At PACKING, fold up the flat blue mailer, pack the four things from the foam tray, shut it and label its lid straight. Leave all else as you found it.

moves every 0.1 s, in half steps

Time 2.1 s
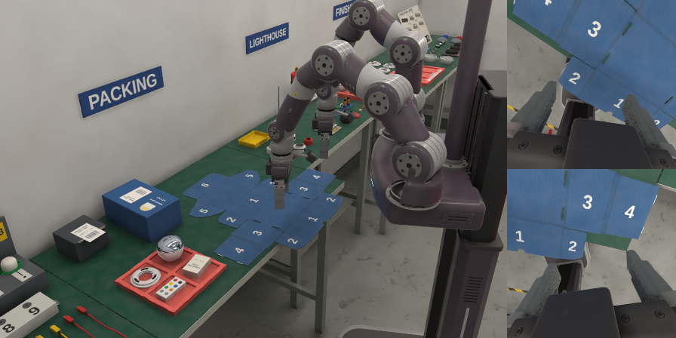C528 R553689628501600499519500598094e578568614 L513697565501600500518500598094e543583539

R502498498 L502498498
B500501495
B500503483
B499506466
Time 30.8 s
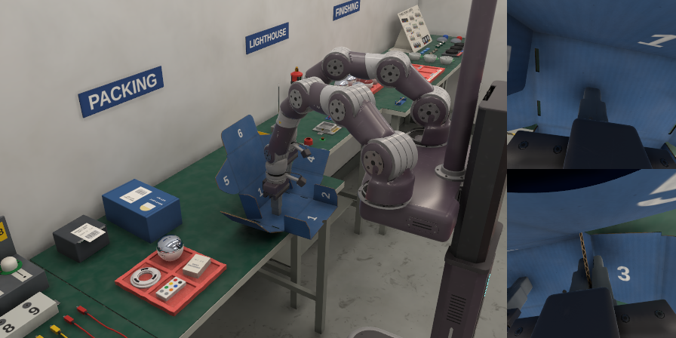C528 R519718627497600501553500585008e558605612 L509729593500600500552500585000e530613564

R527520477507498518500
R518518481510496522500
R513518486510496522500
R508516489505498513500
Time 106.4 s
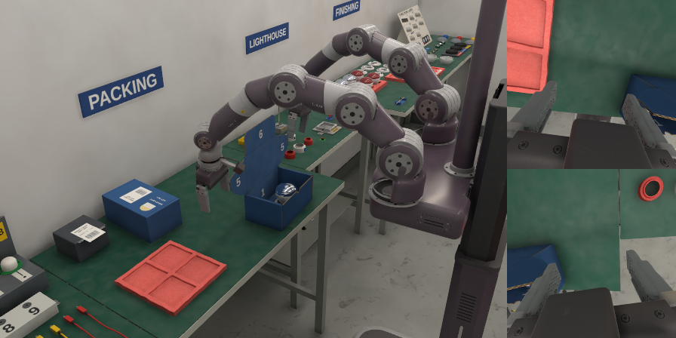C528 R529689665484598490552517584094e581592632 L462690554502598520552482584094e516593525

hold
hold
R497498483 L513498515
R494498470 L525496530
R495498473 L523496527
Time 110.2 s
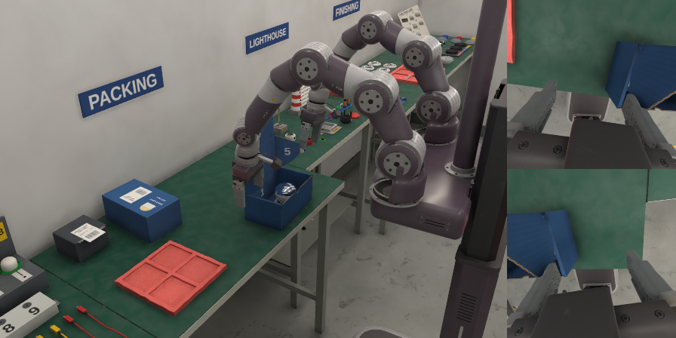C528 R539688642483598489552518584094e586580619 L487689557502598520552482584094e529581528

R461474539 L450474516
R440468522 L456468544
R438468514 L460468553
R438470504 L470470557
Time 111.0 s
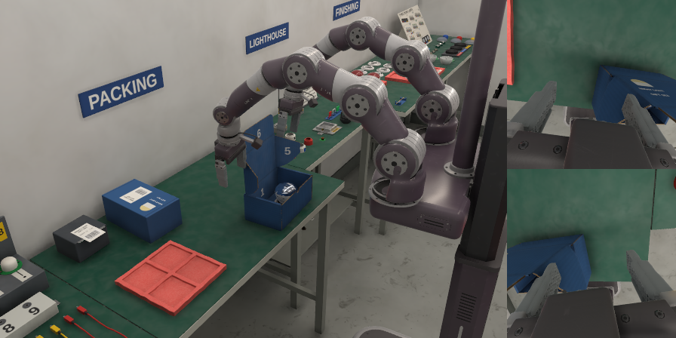C528 R520680646484598490552517584094e578584620 L475680573502598520552482584094e525585534

hold
hold
hold
hold
hold
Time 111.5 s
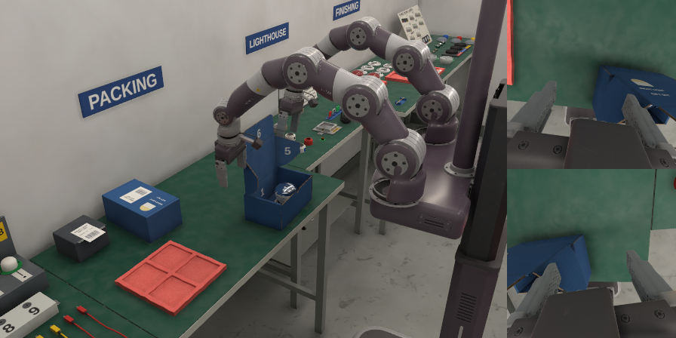C528 R520680646483598490552517584094e579584620 L475680573502598520552482584094e525585534

hold
R488498487 L506496520
R476498477 L511496537
R478498477 L511498535
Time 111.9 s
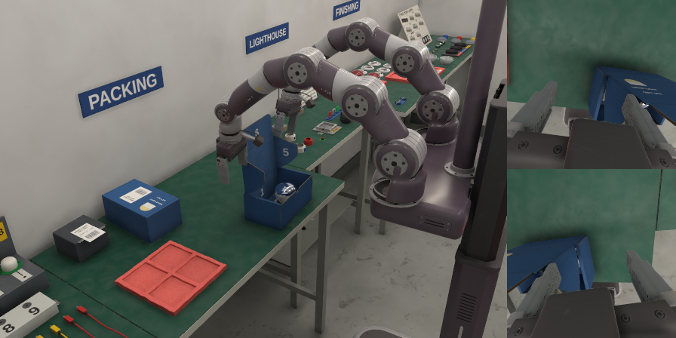C528 R517679643483598490552517584094e577585619 L476680578502598520552482584093e525586536

R487498483 L510500522
R494498489
hold
hold
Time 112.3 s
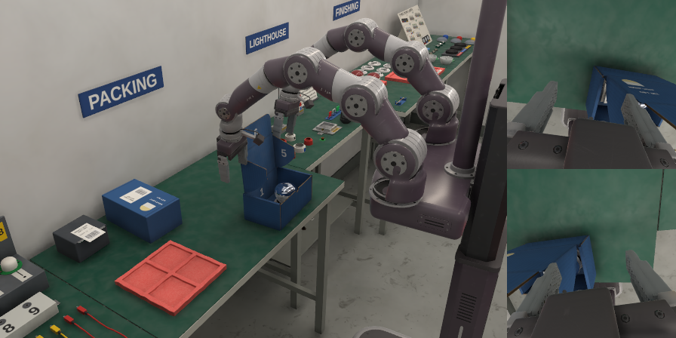C528 R516679642484598491552516584092e576585618 L476679579501598519551483584091e526586537

R516502483 L526502495
R534502474 L541504482
R546506467 L552508474
R547512463 L556514475
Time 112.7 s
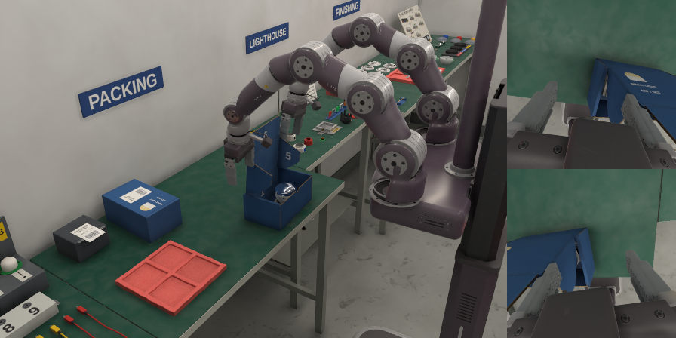C528 R523680638483598491552517584092e580581616 L483680574500598520551483584092e529582535

R549522461 L558522475
R549530461 L559530473
R547538463 L558538475
R544546464 L555546479
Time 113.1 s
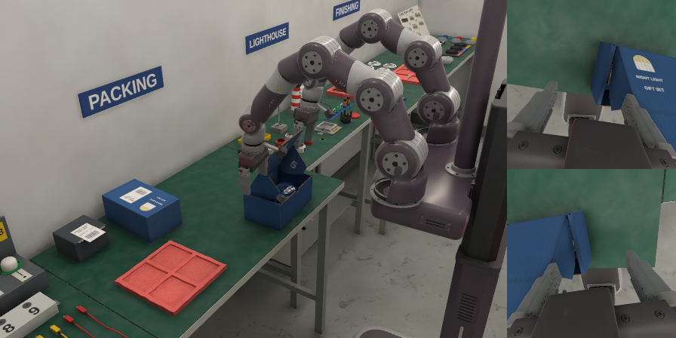C528 R533685632482598491552517584092e584578614 L493685567500598520551483584091e533578532

R539552467 L549552481
R535556470 L544556485
R530558474 L539560488
R523556478 L532558492
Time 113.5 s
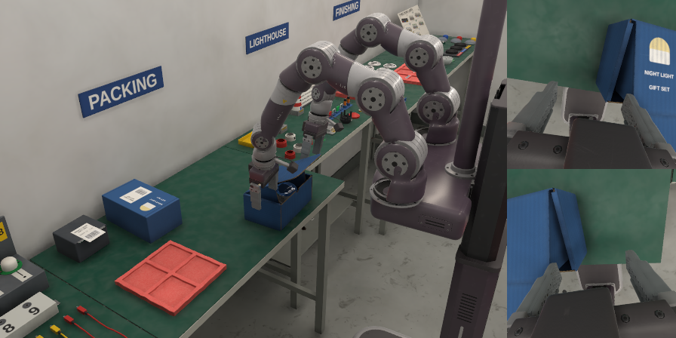C528 R541696628483598491552517584092e584581614 L500696563500598519551483584091e533581532

R516552483 L525554497
R511544486 L520546500
R506530489 L516532503
R502516488 L511518504
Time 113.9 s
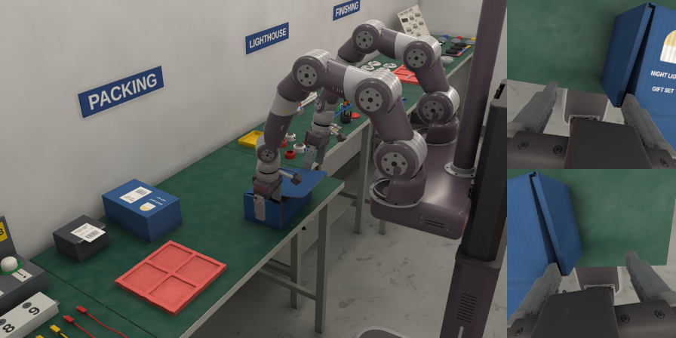C528 R543703627483598491552517584092e582586615 L502704562500598519551483584091e531586533

R500508490 L509508506
hold
hold
hold
R504500499 L502502498
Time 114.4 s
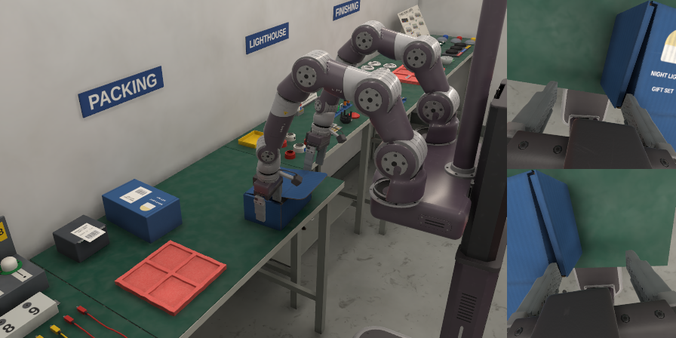C528 R543704627483598491552517584092e581587615 L502705562501598519551483584091e531587534

R509492508498498500460 L491498492
R508456520499498496460 L458486497503502495500
R505414526501500494460 L425470509504502493500
R498392512504500493460 L411460525506502491500
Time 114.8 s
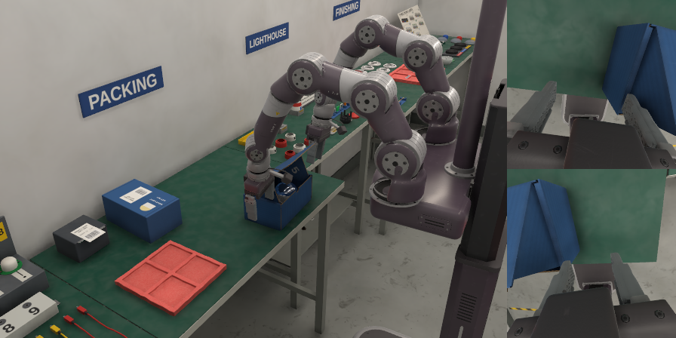C528 R544696630485598491552516584043e585581615 L494702562504598521551480583094e526588532

R493390493506500491460 L422458543506502491500
R489390475506500491486 L446462564506500493500
R485396462504500491500 L475470583506500493500
R475414442504498491500 L514486593506500493500
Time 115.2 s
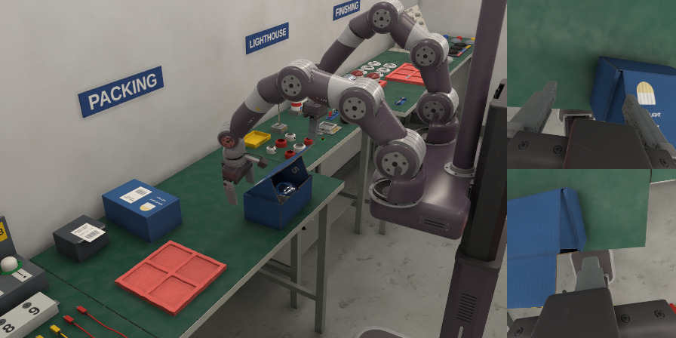C528 R541674626491599495553509584000e591568606 L481694575511596524551474582094e521593536

R465438423504500493500 L546500593506502493500
R457466410504500493500 L563514589506502491500
R453488400502500492500 L565524581506502491500
R452504398502500492500 L541518549505500495500
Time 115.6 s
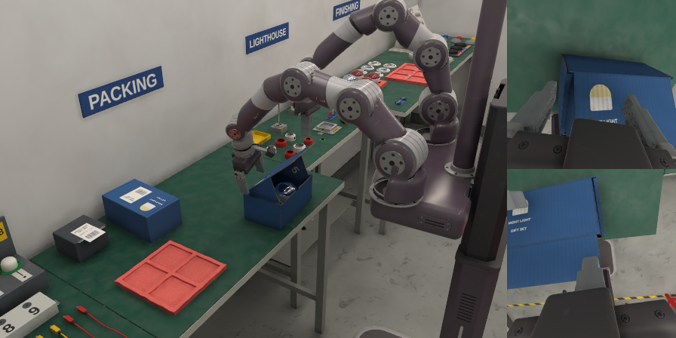C528 R533665609496600499553503585000e589566596 L492697593517595527550468581094e524598546

R453508402502500492500 L519508518
R470504437
hold
hold
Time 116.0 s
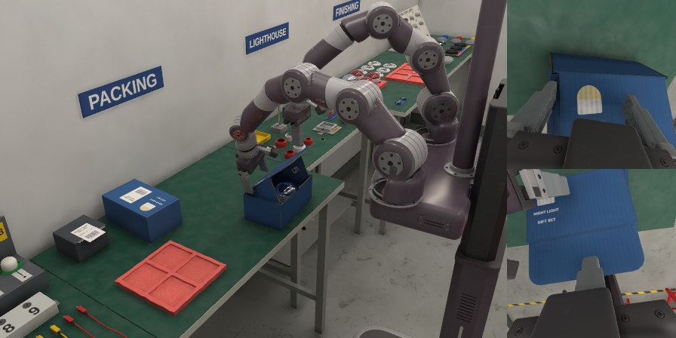C528 R526667595500600500553500585000e583569590 L494698596518594528549466580094e525598547

R504500501500498500500
hold
R502500498500500500500
R507502495 L500500498
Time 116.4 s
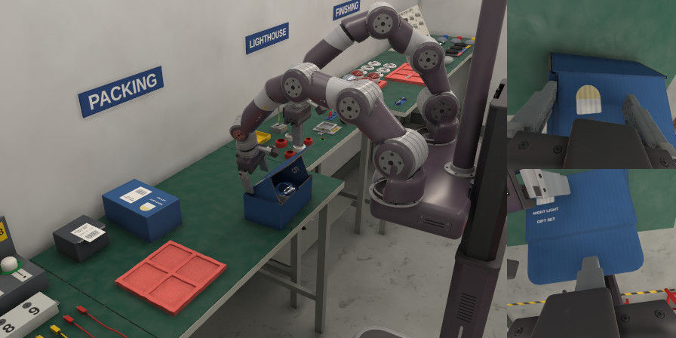C528 R526667595500600500552500585000e583569590 L494698596518594528549467580094e525598547

R529526488 L501508496
R550554478 L499518494
R552564474 L499524494
R546564475 L498526498
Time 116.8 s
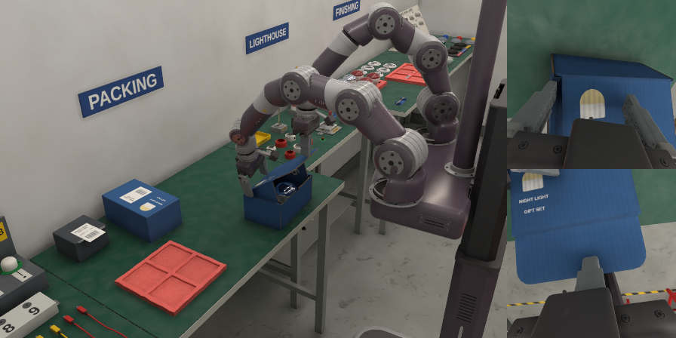C528 R534676592500600500553500585000e584570589 L493701595518594528549467580093e524600547

R538570475 L500520500
R529580479
R520586484 L500518500502502498500
R517584489
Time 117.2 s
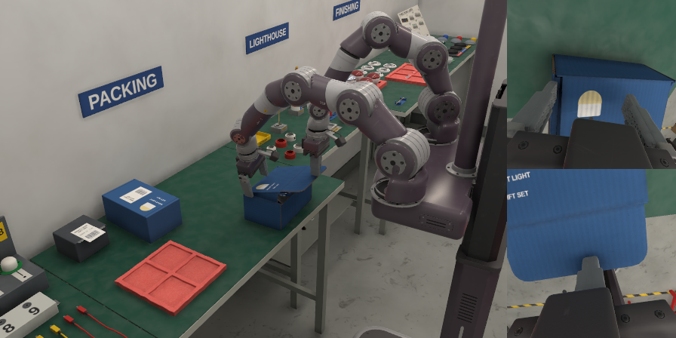C528 R541690588500600500553500585000e578577587 L493701595517595527549468581092e524601548

R509554494
hold
hold
hold
